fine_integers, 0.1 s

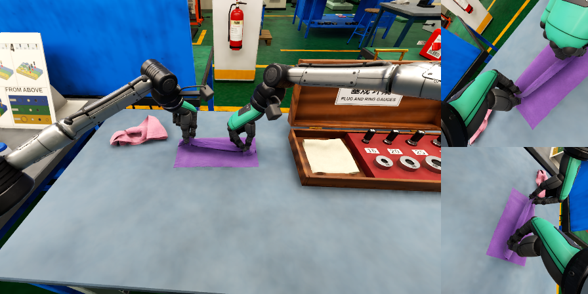R 570 -33 42, -1 -20 -98, 10 97 -20, 0, tips 16 42 125, 24 47 125, 8 52 126, -10 43 56, -22 42 51. L 587 141 51, -24 5 -97, -95 19 24, 0, tips 15 -38 125, 24 -53 126, 4 -50 127, -10 -43 56, -22 -42 51. Base. Head 4 36. Camera 149 6 443, 72 6 -70, 7 -100 -1
57006,-3282,4214,-1652,-31174,3184,0,1561,4186,12487,2369,4736,12474,816,5188,12649,-1004,4313,5585,-2167,4177,5121,58705,14057,5061,18855,-23042,-2855,0,1463,-3800,12547,2444,-5297,12614,418,-4997,12656,-1039,-4292,5589,-2177,-4153,5103,0,0,0,707,6275

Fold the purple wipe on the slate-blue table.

56841,-3395,4520,-1661,-31159,3202,47,1688,6066,11733,2122,4057,12184,564,4085,12101,-998,4277,5570,-2114,4122,5154,58527,14146,5416,18851,-23045,-2865,0,1722,-5962,11657,2154,-4253,12240,480,-3852,11982,-1052,-4259,5591,-2103,-4067,5171,15,-16,-4,703,6271
